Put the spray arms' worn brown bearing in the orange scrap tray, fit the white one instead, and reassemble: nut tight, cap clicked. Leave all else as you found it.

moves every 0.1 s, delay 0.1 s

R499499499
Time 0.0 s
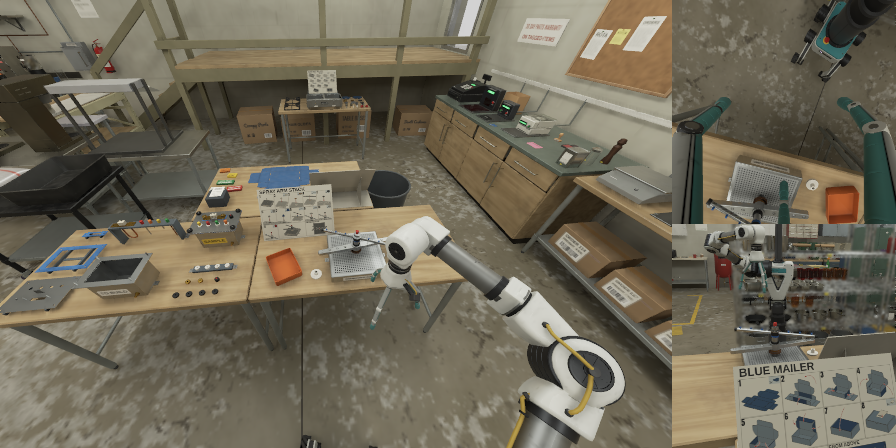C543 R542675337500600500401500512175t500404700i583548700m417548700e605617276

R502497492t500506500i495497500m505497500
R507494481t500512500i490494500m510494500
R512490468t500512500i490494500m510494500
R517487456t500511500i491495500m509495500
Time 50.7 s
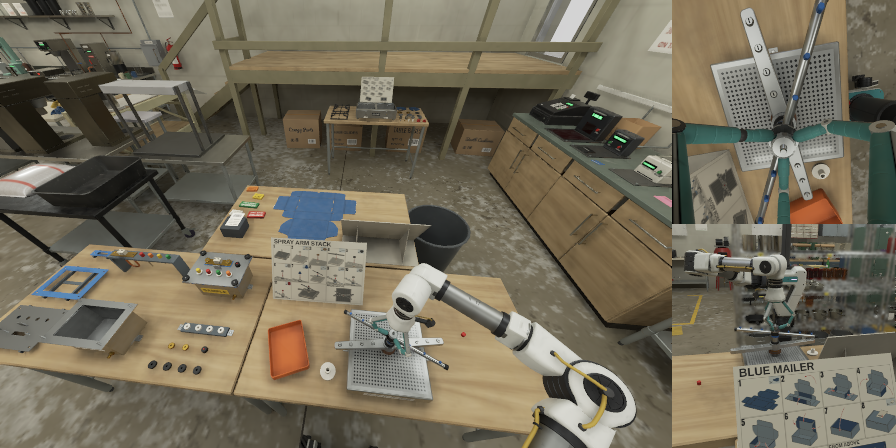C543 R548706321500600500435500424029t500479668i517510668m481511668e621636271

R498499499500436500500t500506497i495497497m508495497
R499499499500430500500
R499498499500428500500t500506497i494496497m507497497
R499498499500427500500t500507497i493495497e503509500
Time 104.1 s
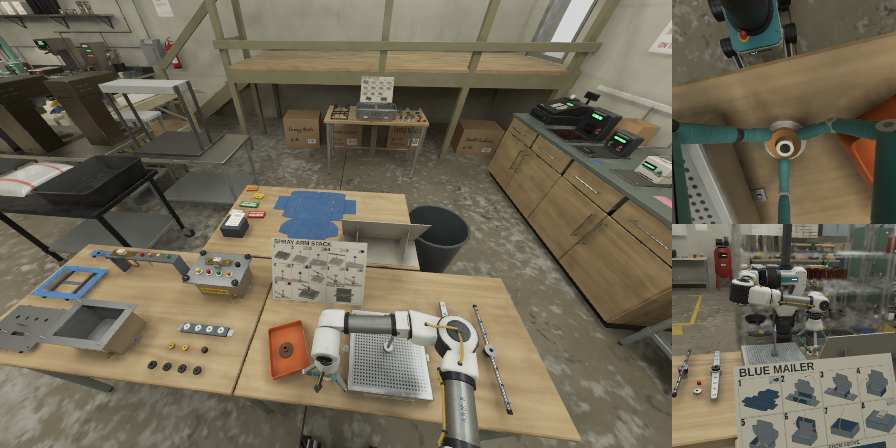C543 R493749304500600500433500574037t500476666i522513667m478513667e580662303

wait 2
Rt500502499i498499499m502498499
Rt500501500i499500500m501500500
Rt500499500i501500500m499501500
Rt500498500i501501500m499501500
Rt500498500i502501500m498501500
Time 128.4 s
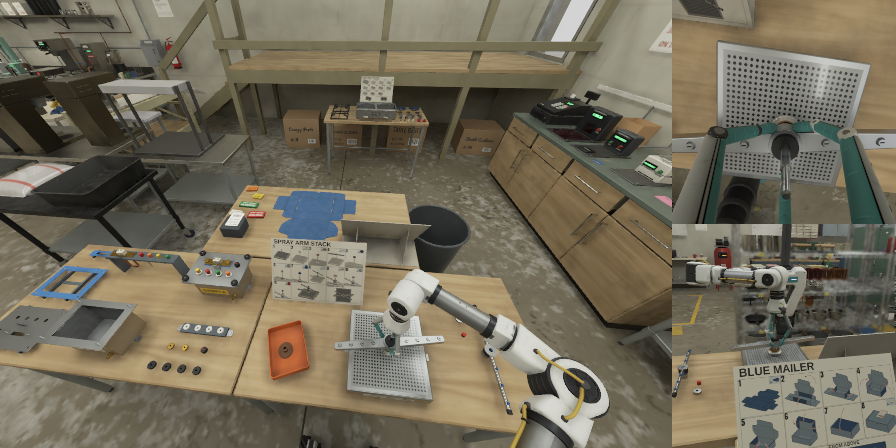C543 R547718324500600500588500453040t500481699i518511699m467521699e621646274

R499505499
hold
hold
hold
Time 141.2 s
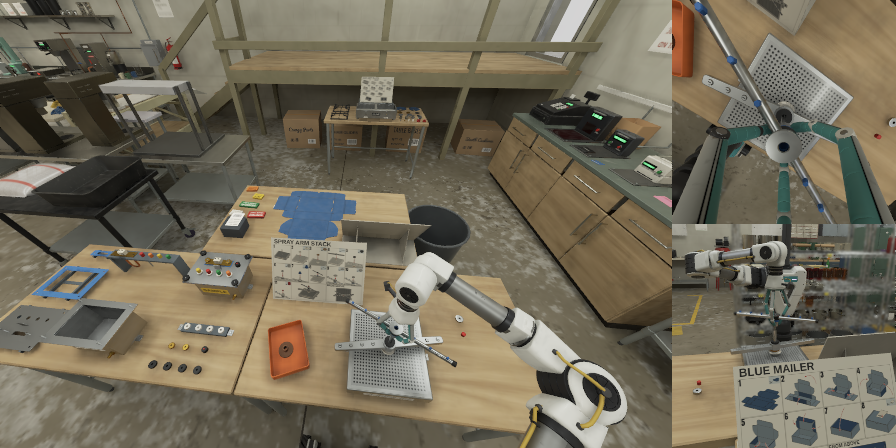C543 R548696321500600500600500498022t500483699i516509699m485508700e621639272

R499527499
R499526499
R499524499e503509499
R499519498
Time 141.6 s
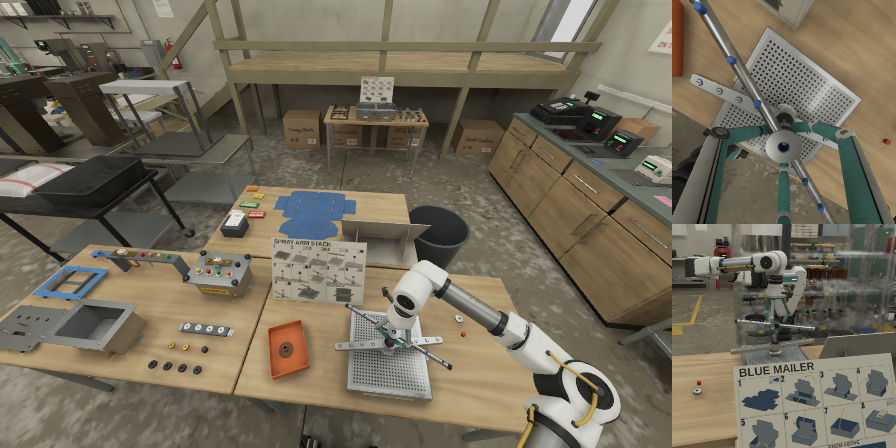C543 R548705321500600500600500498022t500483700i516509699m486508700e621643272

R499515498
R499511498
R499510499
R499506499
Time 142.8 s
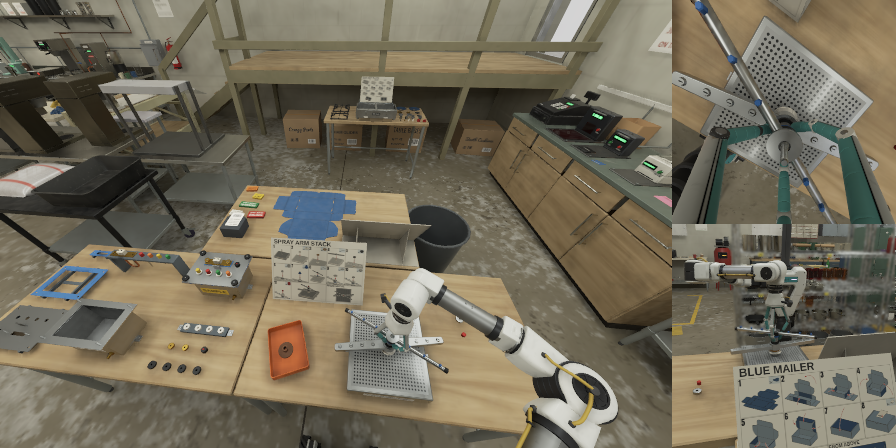C543 R548712321500600500600500498026t500481700i518510699m484509700e622645272

Rt500498500i501501500m498501500
Rt500498500i502501500m498501500
Rt500492500i507504500m492504500
Rt500488500i511507500m488507500
Rt500487500i512507500m488507500
Ri507504500m492505499
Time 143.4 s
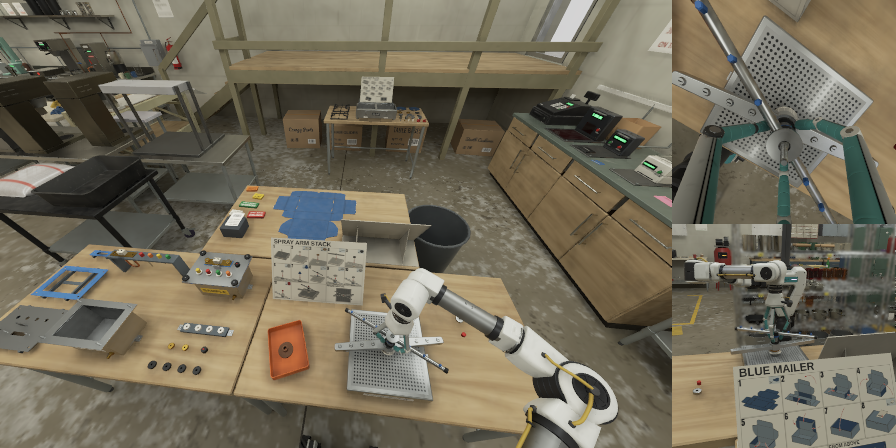C543 R548712321500600500600500498049t500469700i527516700m474515700e622645272

hold
hold
R499491499
R499476499
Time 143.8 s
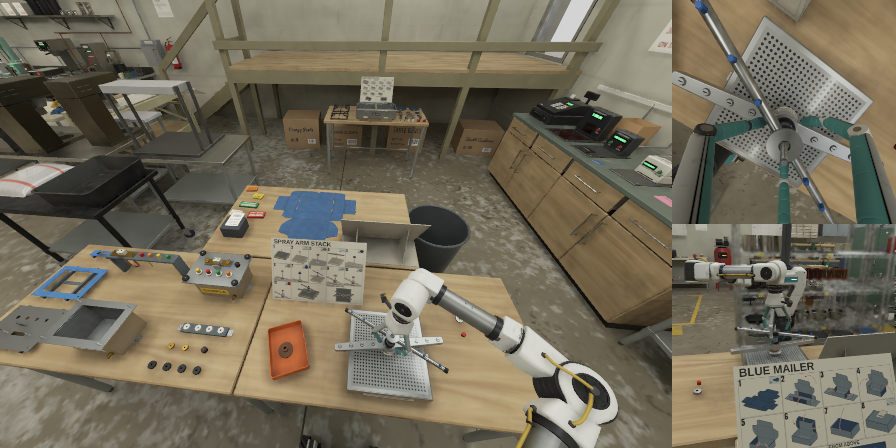C543 R548712321500600500600500498060t500464700i531518699m468518699e622644272

R498459499
R498446499
R498443499
R499447499e494478498
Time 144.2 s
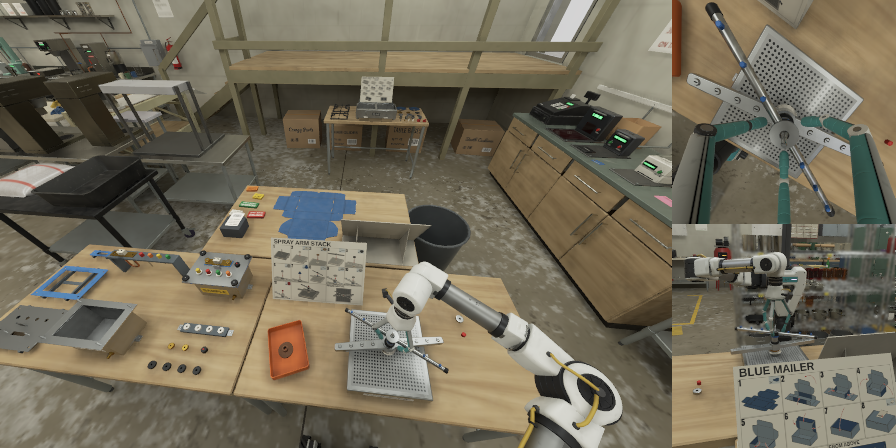C543 R548699321500600500600500498060t500464700i531518699m468519699e621639272

R499460498e495482498
hold
R499489498
hold
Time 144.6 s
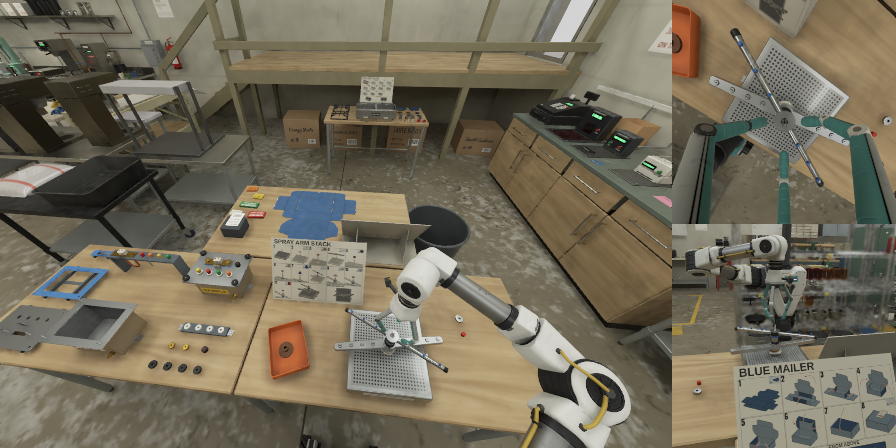C543 R548688321500600500600500498060t500464700i532518699m468519699e619635272

hold
hold
hold
Rt500496501i503502501m498501501
Rt500482503i515509503m485508503
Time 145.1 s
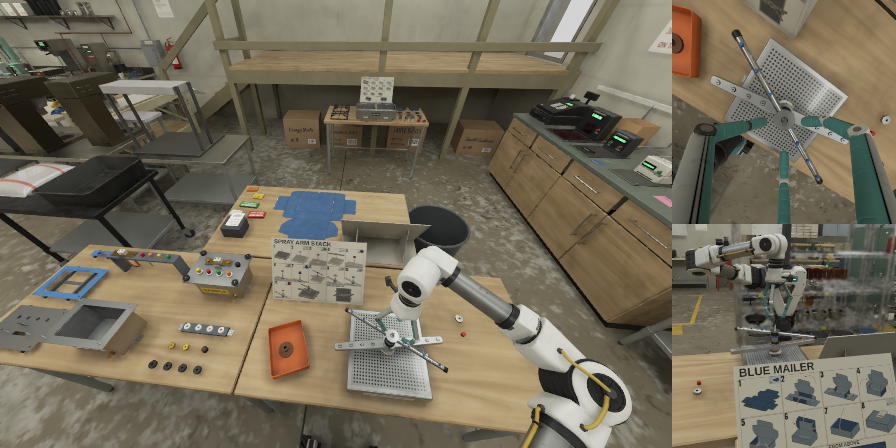C543 R548688321500600500600500498065t500461701i534519700m467519700e619635272

Rt500462503i533519504m467519504
Rt500453500i543525500m457525500
Rt500462496i534520496m466520496
Rt500480496
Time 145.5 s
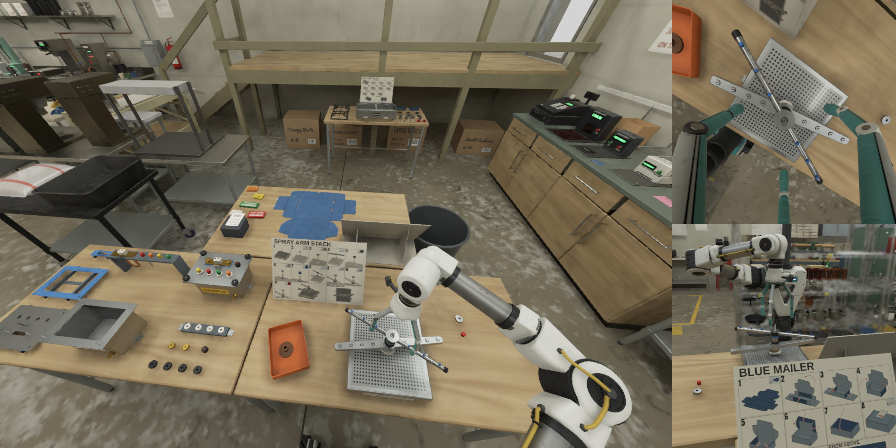C543 R548688321500600500600500498173t500407700i580546701m420546700e619635272

hold
hold
hold
R513499505500498500500t500506500i495497500m505497500
R529499511500496500500t500512500i491494500m510494500
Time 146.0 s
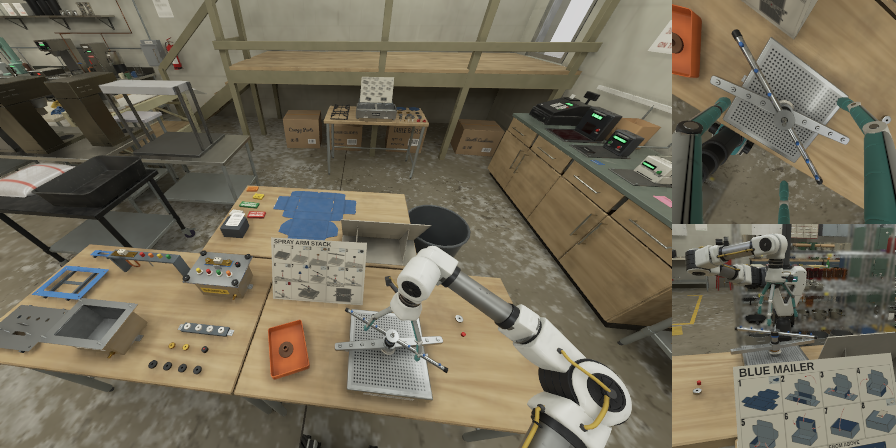C543 R549688321500600500600500498175t500406700i581547700m419547699e620635272

R548499518500494500500t500512500i490494500m511494500
R559499522500493499500t500512500i490494500m510494500
R565499524500492499500t500512500i490495500m510494500
R567499525500492499500t500512500i490495500m510494500
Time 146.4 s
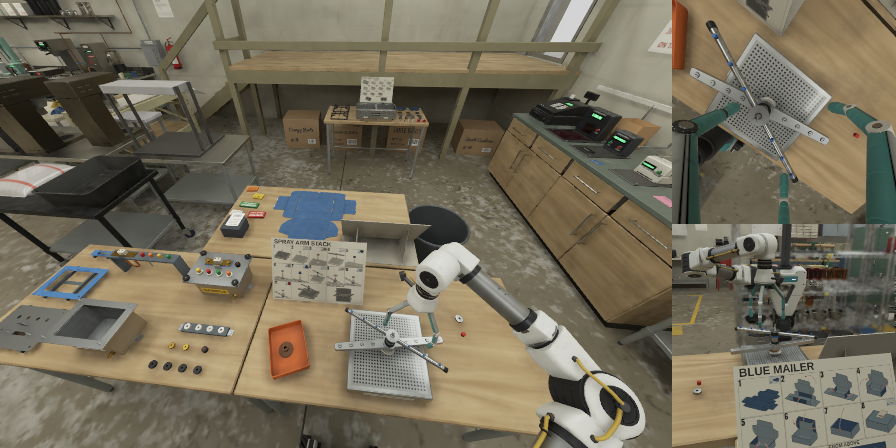C543 R566688328500600500600500506141t500424700i567539700m433538700e625638266

R568499525500492500500t500512500i490494500m510494500
R569499526500492499500t500512500i490494500m510494500e509505486
R569499526501492499500t500512500i490494500m510494500e507502489
R568498526501491499500t500512500i490494500m511494500
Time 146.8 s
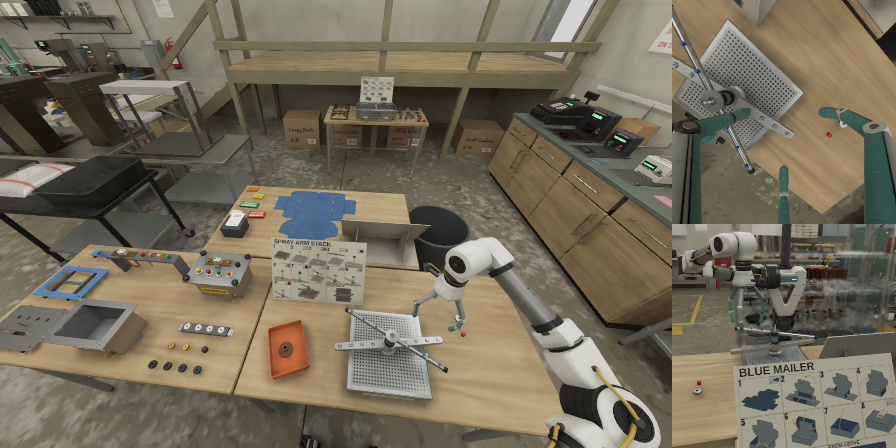C543 R588688337500600499599501515110t500440700i554531700m447531699e628640262

R568499525501491499500t500512500i490494500m511494500
R568501525501490499500t500512500i490494500m511494500
R567507525501489499500t500512493i490494500m510494497
R565515524501488499500t500512482i490494491m510494486
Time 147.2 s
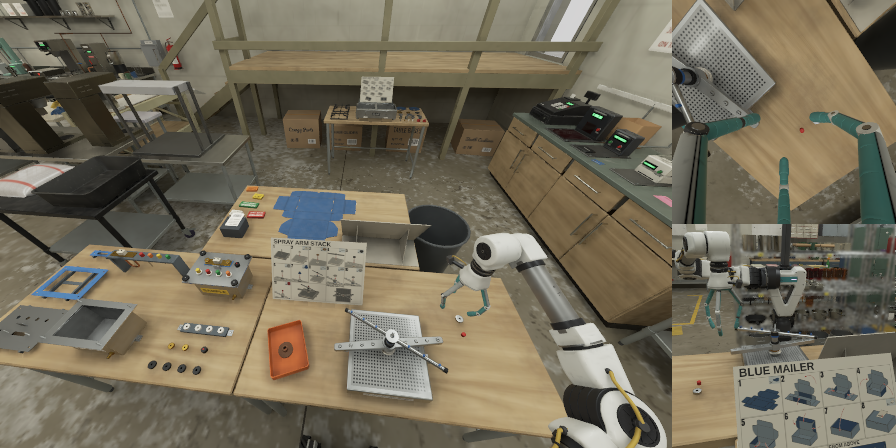C543 R613689346499600500596501527073t500459695i539523699m463521697e628641262

R560527522500488499500t500512472i490494481m510494476
R553539519500489499500t500510477i490494471m510494474
R541552515501490499500t500504488i492496478m503498487
R530561510501491499500t500502497i497499489m502499493
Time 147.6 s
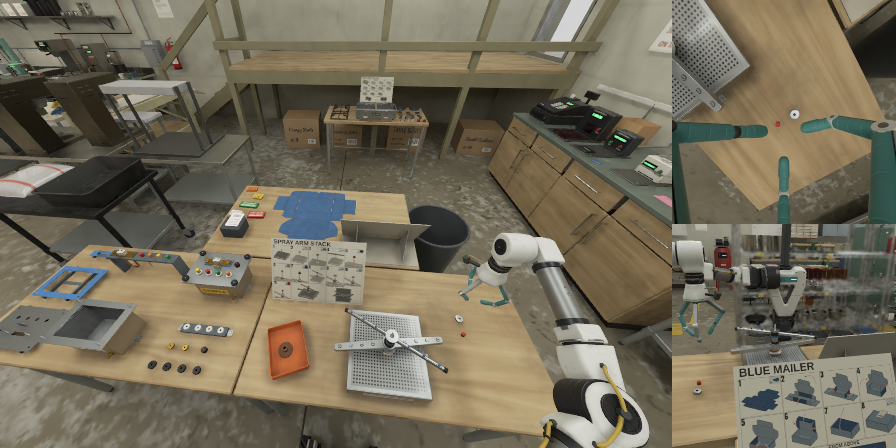C543 R628699352499600499593501537046t500471668i526515670m475515670e627645265

R518568505501492499500t500502498i499500498m501499496
R509570502501492499500t500501499i500500499m501499497
R503572500501492499500e504528499
R500570499501492499500t500499501
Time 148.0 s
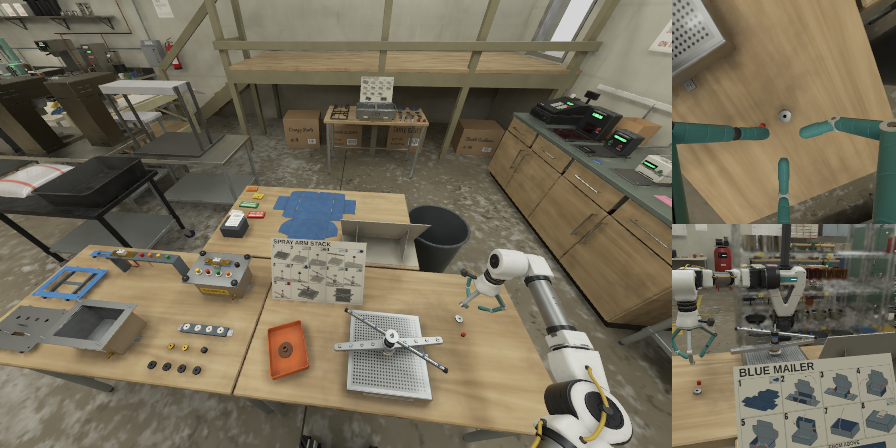C543 R633722354500600499589500546044t500472667i525515667m475514667e628654264

R499561499501493500500
R499549498501495500500
R499530499
R499515499
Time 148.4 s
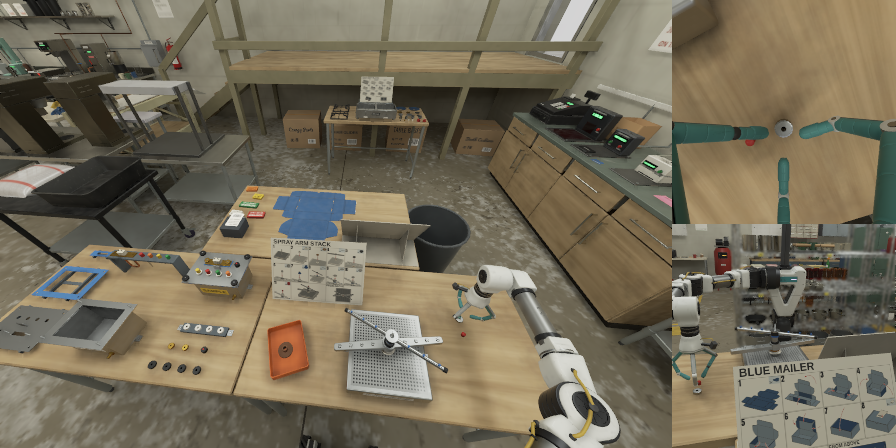C543 R633740354500600500586500551044t500471668i525515667m475514667e629661264

R498504499500499500500
hold
hold
hold
hold
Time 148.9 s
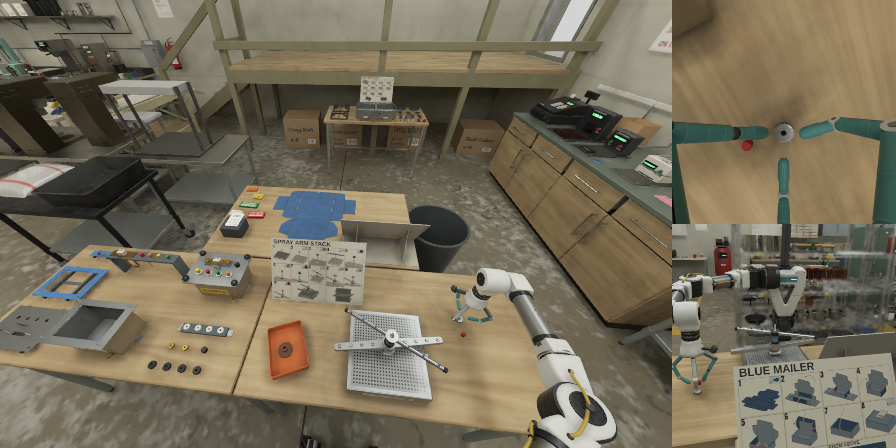C543 R633741354500600500585500552044t500471668i525515667m475514667e629661264

R499507499
R499516499
R499521499
R499521499
R498517499
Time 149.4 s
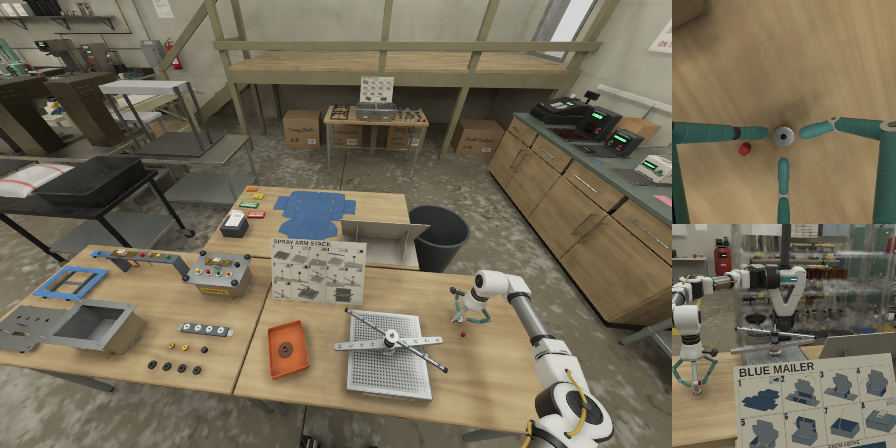C543 R633747354500600500585500552044t500471668i525515667m475514667e628664265

R498514498
hold
hold
R499500499
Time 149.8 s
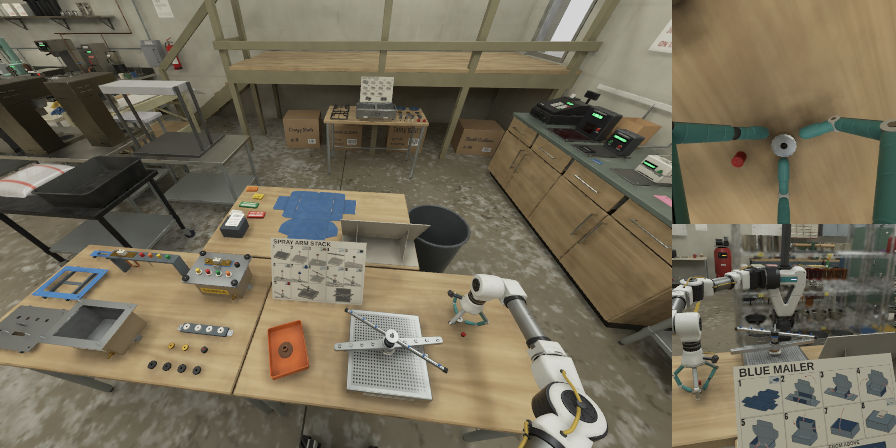C543 R633751354500600500585500552044t500471668i525515667m475514667e628665265

hold
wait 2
Rt500505500i496497500m504498501
hold
Rt500505500i496497500m504498500
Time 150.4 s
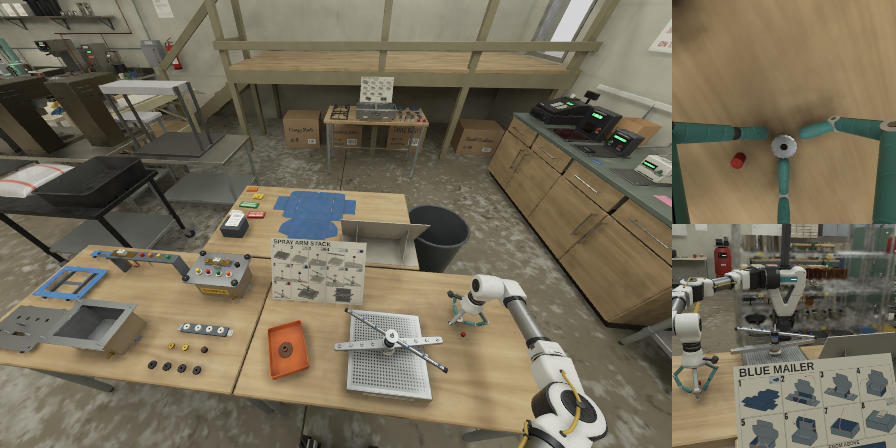C543 R633751354500600500585500552037t500475668i522512667m478512668e628666265

Rt500505500i496498500m505498500
Rt500505500i496498500m505498500
Rt500505500i496498500m504498500
Rt500501500i499500500m501499499
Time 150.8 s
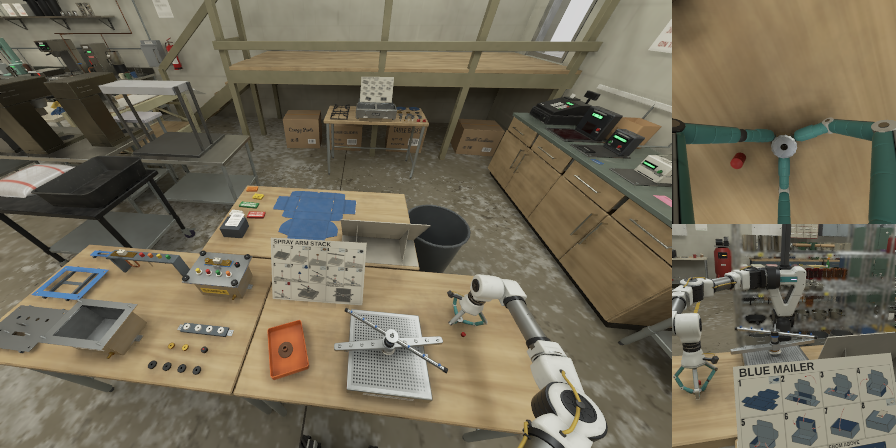C543 R633751354500600500585500552028t500480668i518510668m482511668e628666265

Rt500503498i496498498m504497497
Rt500506496i493496496m508495495
Rt500508495i490494494m510494494
Ri491494495m510494495
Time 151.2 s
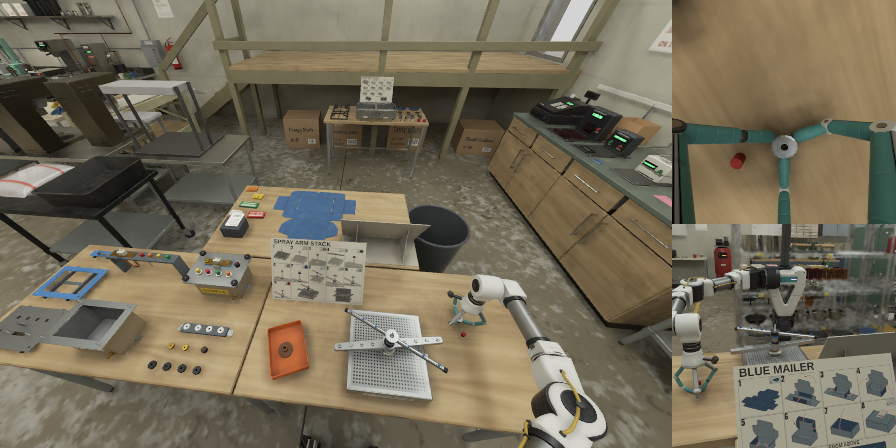C543 R633752354500600500585500552026t500481666i517510667m483510667e628666265

hold
hold
R499484499501499500500t500504499i494497498m506496498
R499469499501497500500
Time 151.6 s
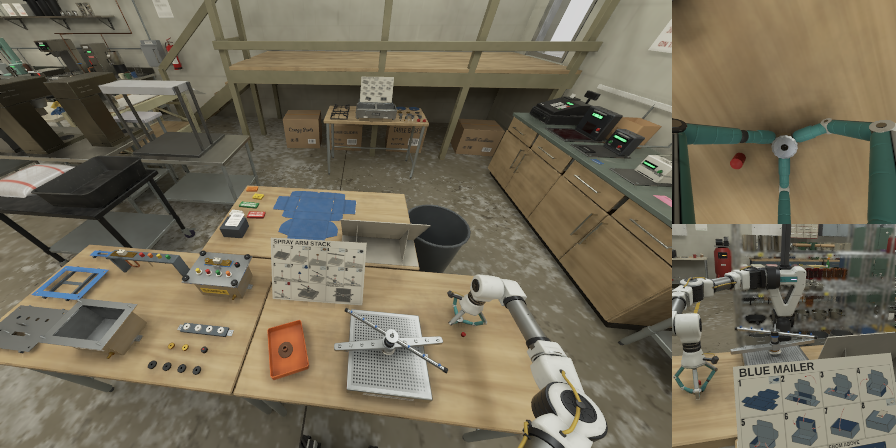C543 R633751354500600500585500552026t500481666i517510667m483510667e628665265

R499450499500491500500t500504498
R499437499500485500500
R498429499500480499500t500506497i493496496m508496496
R498426498500479499500t500507497i492495496m509495496
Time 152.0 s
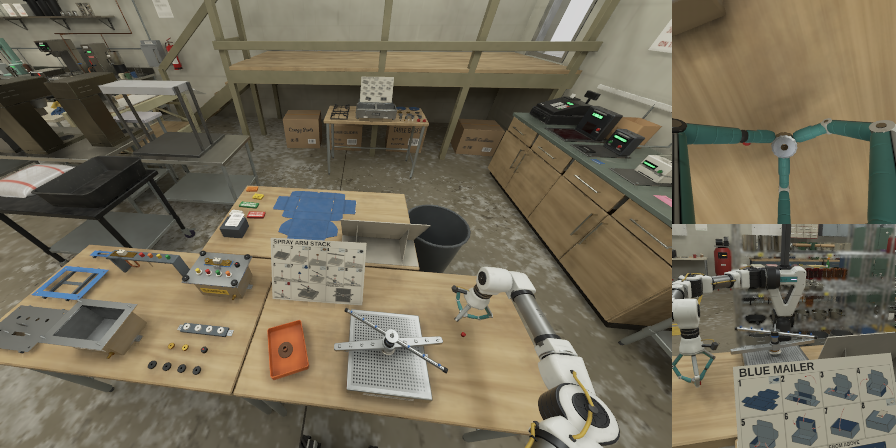C543 R633731354500600501575499566026t500481667i517510667m483510667e629659264

R495425497500478500500t500507496i491495495m510494495
R490426495499478500500e494470505
R480429492499478500500
R470434488499476500500t500507497
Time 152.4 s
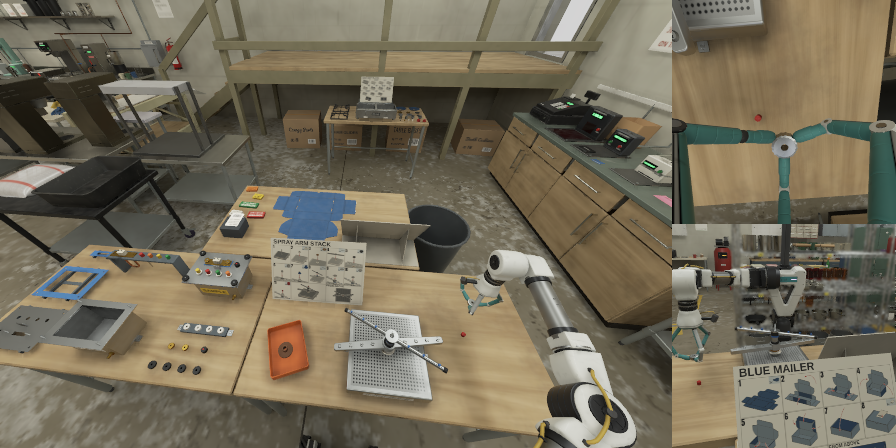C543 R629708353500600501557500582026t500482666i517510666m483510667e628649263

R458444483500473500500
R448455479500469500500
R440469475500467500500
R435480474499467500500
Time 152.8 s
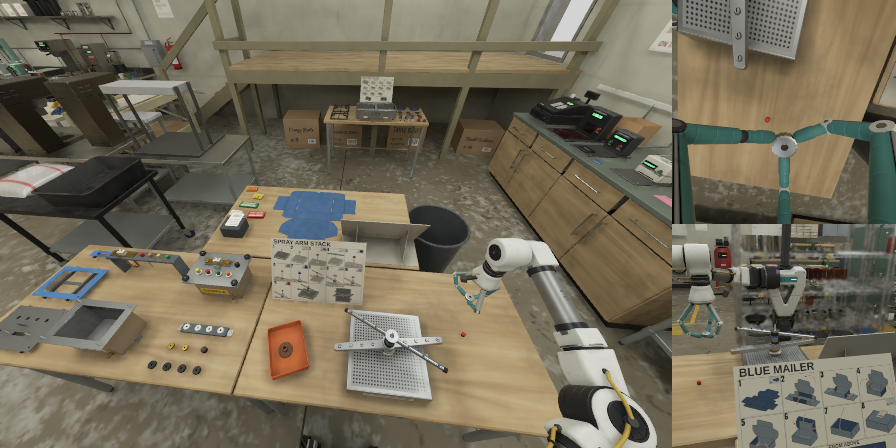C543 R613694347500600501526499596026t500482666i517510666m483510667e629644261

R432489473499470500500
R431495472499473500500e500497500
R430497472499476500500
R430498472499477501500
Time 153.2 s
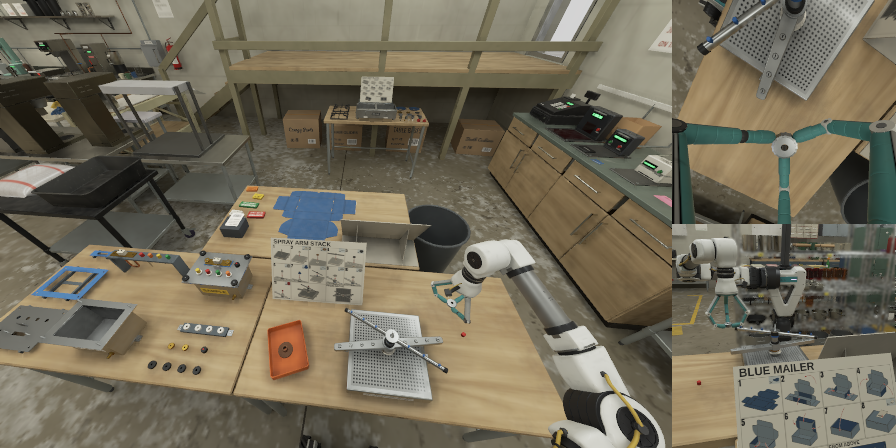C543 R594692339501600501499499600026t500482666i517510666m483510667e629643260

R430499472499477501500
R431499472500477501500
R431499472500477501500
R431499472500477501500e488496517
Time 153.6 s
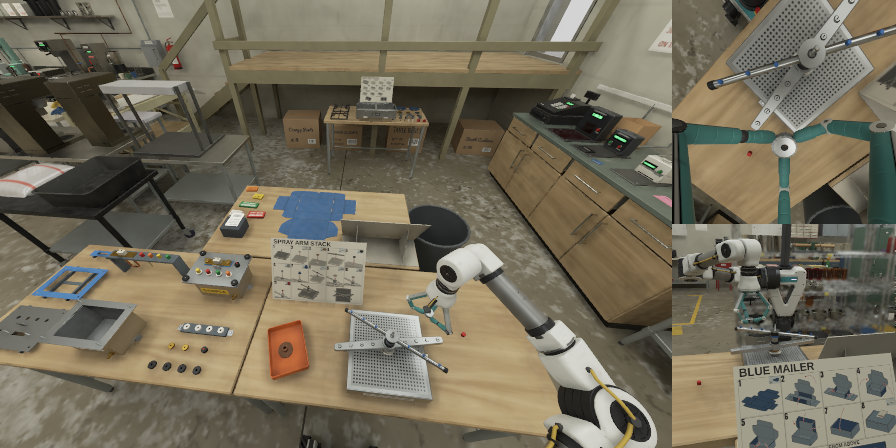C543 R573693331500600501474499597026t500482666i517510666m483510667e627642264

R432499473499476500500e484494521
R437501475499475500500e483494521
R450508479499479500500
R466516485500485501500
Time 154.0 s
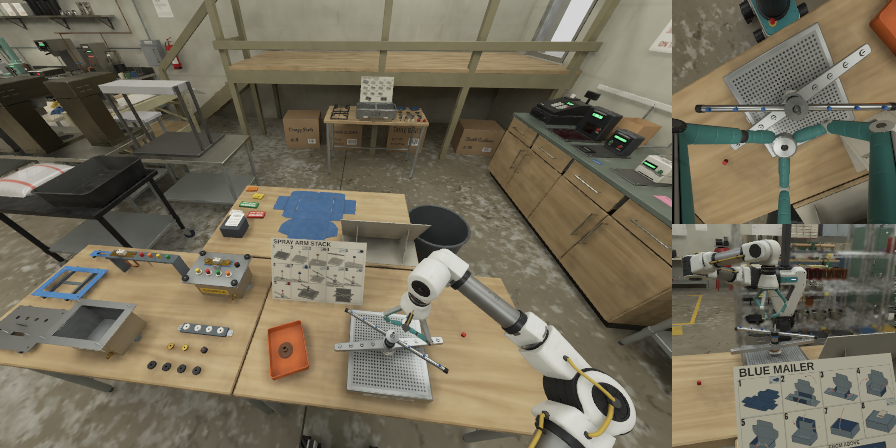C543 R553693323501600501450500586026t500482666i517510666m483510667e622640271

R481515491
hold
hold
R498500499
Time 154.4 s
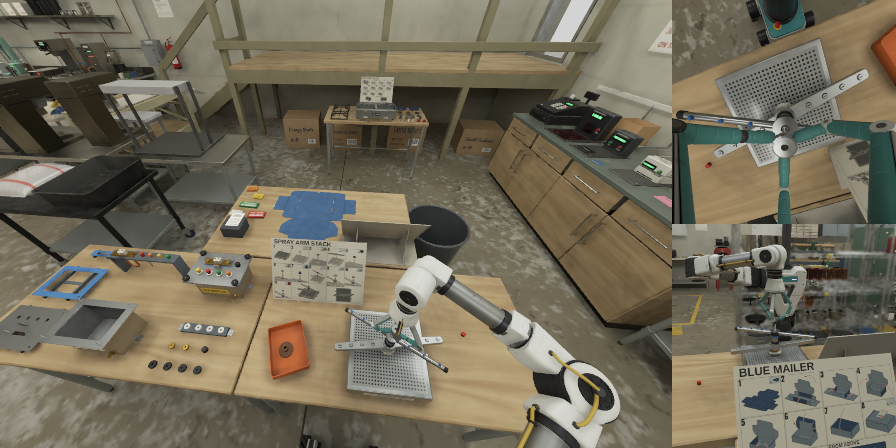C543 R548698321500600501444499583026t500482666i517510666m483510667e621642273

hold
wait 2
R499503499t500506497i491494495m510495494
R499507499
R499510499
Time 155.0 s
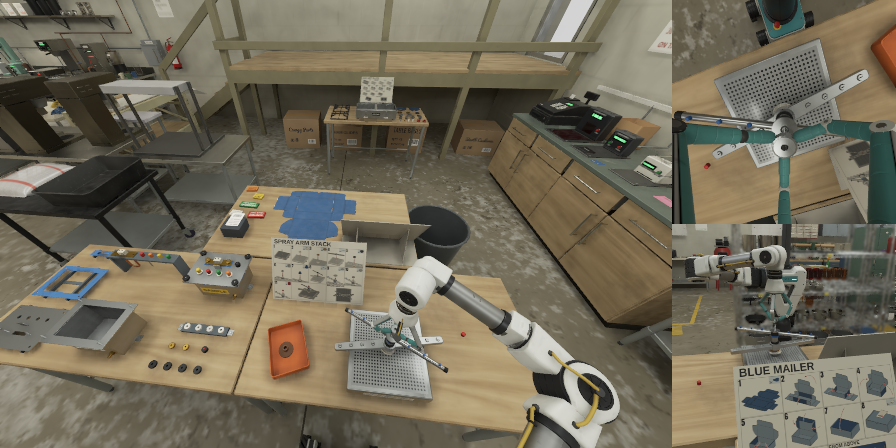C543 R548699321499600501444499583026t500481666i517509666m484510667e621642273

R499510499t500504499i494497497m506496497
R499510499
R499509499
R499509499
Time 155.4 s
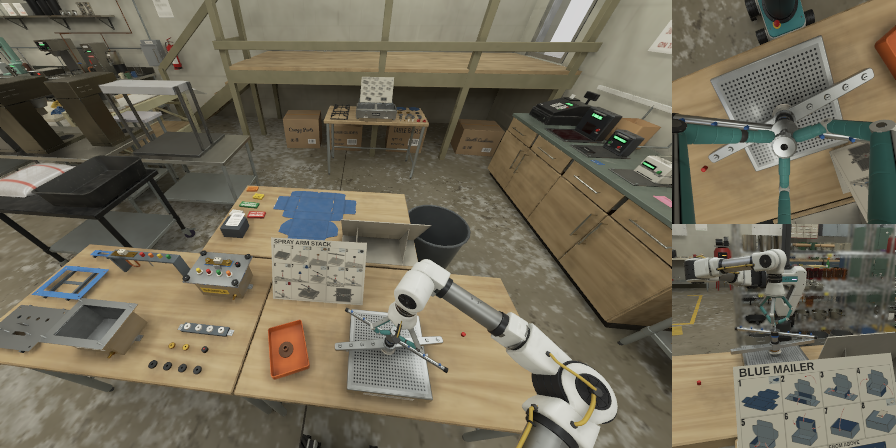C543 R548702321499600501444499583026t500481667i517510666m483510667e622644273

R499510499
R499510498
R499509498t500505497i492496496m508495496
R499506498t500506497i491495496
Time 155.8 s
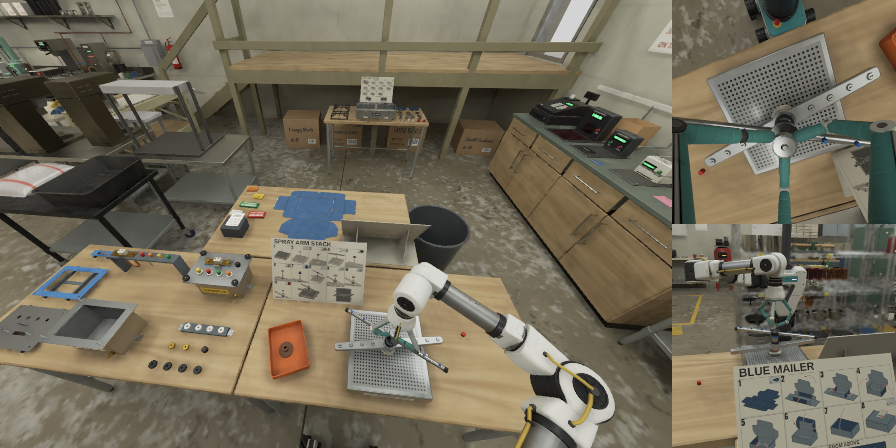C543 R548706321500600501444499583026t500481667i517510666m483510667e622646273

Rm509494495
hold
hold
R499499498500523500500
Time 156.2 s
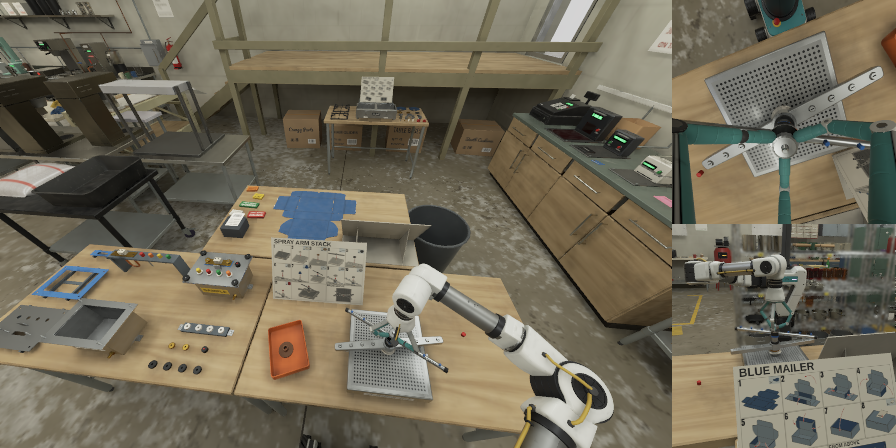C543 R548707321500600500444499583026t500482666i517510666m483511667e622646273

R499499499500545500500e501497498
R499499499500563500500
R499499499500571500500e501493497
R499499499500574500500
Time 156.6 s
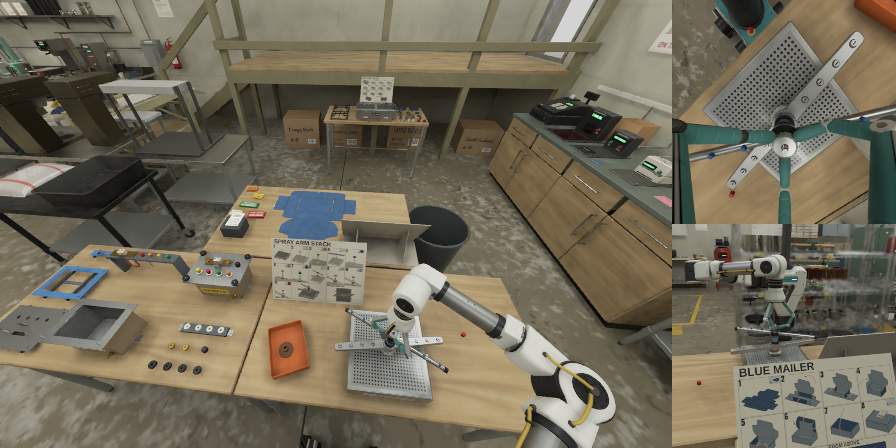C543 R548707321500600500497500600026t500482666i518510666m484511666e622644272

R499498499500574500500
R499499499500574500500e502494496
R500498499500574500500
R500498499500574500500t500506497i490496495m508494496
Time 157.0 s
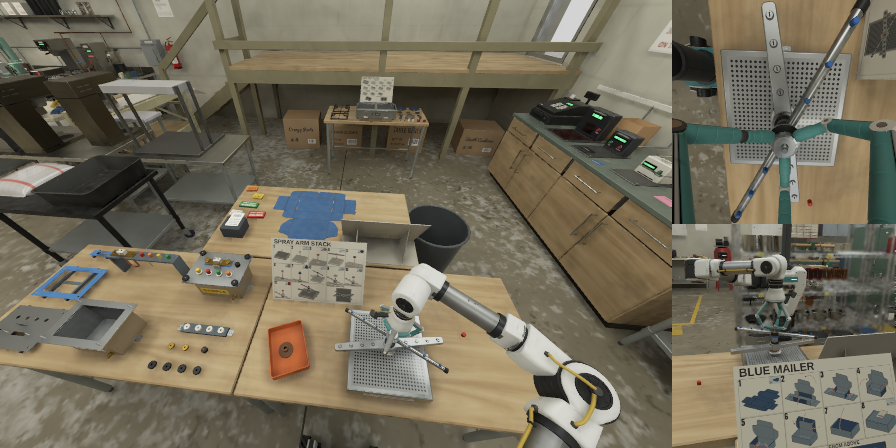C543 R548706321500600500571500570026t500481667i518509666m484510666e622642272

R499499499500574500500
R499499499501575500500e501492496
R499498499501575500500
R499498499500575500500
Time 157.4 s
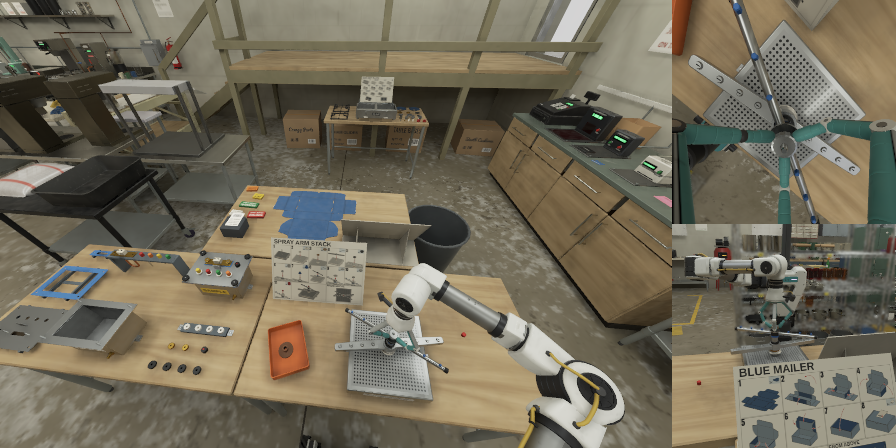C543 R548707321500600500600500495026t500481667i518509666m484510666e622640271

R500499499500574500500
R500498499500574500500
R499498499500574499500e501490496
R499498499500574500500
